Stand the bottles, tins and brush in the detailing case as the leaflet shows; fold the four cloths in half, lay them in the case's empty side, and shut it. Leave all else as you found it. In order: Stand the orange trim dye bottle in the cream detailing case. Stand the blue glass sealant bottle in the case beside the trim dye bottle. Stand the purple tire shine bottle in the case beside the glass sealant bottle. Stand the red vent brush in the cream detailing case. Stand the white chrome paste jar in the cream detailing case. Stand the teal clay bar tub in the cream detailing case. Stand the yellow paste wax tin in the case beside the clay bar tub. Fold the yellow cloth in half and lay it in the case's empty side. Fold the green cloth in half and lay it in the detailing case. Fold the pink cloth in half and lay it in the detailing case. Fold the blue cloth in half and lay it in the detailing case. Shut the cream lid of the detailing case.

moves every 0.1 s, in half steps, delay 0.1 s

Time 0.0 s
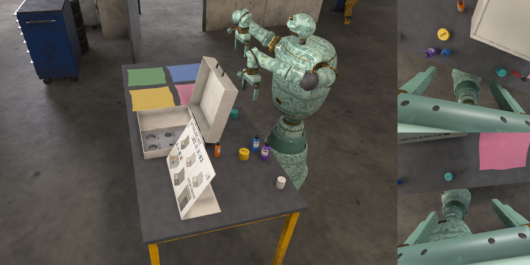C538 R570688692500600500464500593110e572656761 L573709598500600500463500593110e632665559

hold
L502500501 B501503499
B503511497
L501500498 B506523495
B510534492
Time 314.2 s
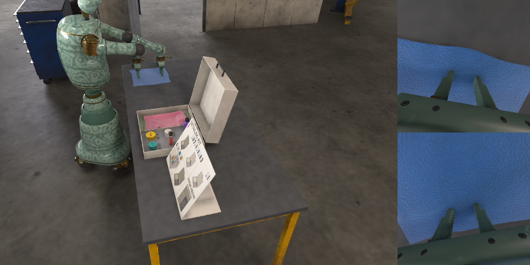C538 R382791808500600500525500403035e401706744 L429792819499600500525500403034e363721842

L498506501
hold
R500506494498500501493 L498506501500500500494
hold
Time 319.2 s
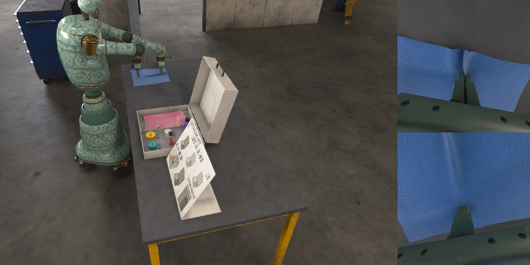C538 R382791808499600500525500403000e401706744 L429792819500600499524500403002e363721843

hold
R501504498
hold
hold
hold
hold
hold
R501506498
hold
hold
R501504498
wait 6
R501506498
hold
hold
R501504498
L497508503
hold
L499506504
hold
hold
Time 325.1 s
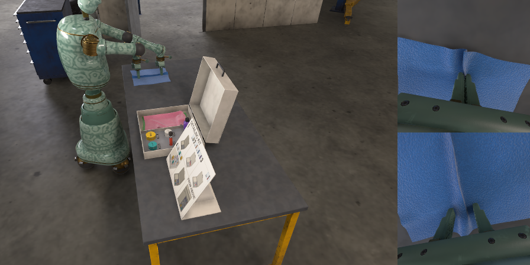C538 R383791807499600500525500403030e401706744 L429792819500600499524499403002e363721843

R501506498498502499494
hold
R501506496498500499493
hold
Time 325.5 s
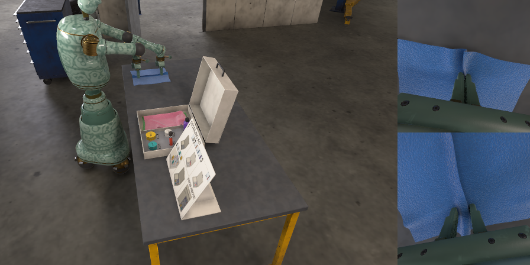C538 R383791807500600500524500403019e401706744 L429792819500600499524500403002e363721843

R501506496498500501494
hold
R499506496498500499495
hold
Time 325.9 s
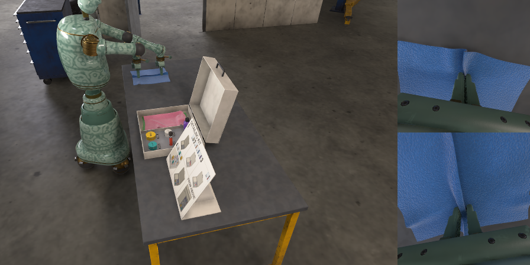C538 R383791807499600500525500403011e401706744 L429792819500600499524500403002e363721843

R501506498500500500496
hold
R501506498498500501496
hold
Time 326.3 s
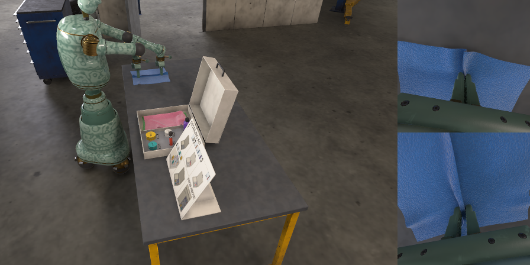C538 R383791807500600500525500403011e401706744 L429792819500600500524500403002e363721843

hold
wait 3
R501502498 L498502501
R501494498 L499494502
R501482496 L499480502
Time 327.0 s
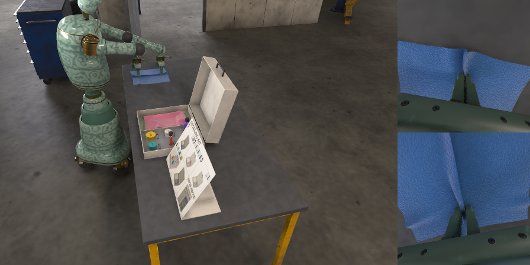C538 R383791807499600499525499403010e401706744 L428792819500600500524500403002e363721843

R499466498 L498464499
R499452498 L499452498
R499442498 L501444498
R501438496500500500500 L501440498
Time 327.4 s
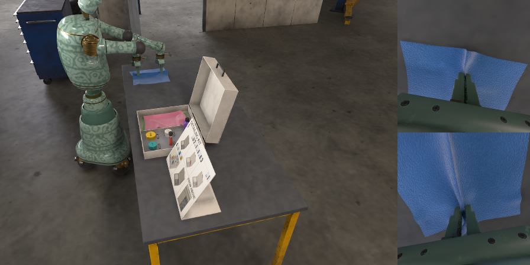C538 R383785807499600499525499403010e403701743 L428786819500600500525500403002e363719846

R501438496 L501436496
R501438496 L499436496
R501438498500500500500 L501438496
R502440494 L502438494
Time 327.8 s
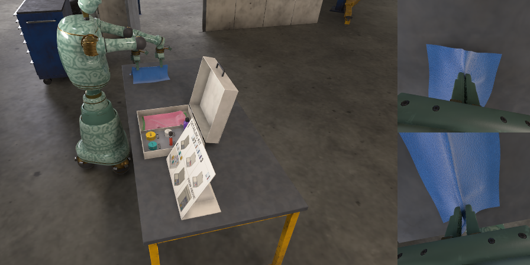C538 R383770806499600499525500403010e405690741 L429771818500600500525500403002e364712850

R504440493 L502438492
R505442489 L503442488
R506442487 L506444485
R509446482500500500500 L510446480
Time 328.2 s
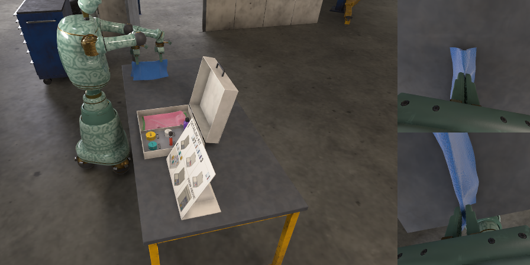C538 R384759805499600500525500403010e406684739 L430760817500600500525500403002e366707850

R513448477 L513448477
R514452471 L514450473
R515454467e506474462 L515452467
R518458466e507480458 L518456464
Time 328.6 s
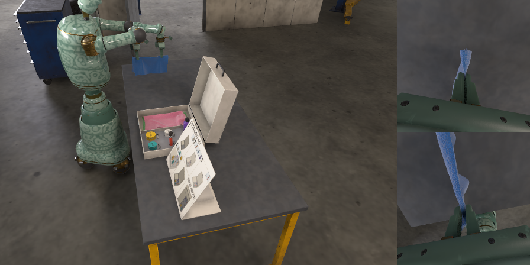C538 R387748800500600500525500403010e407676732 L432749812500600500525500403002e369700845

R518460464 L518460464
R517466467 L517466467
R513472475 L514472473
R509482482 L507480481
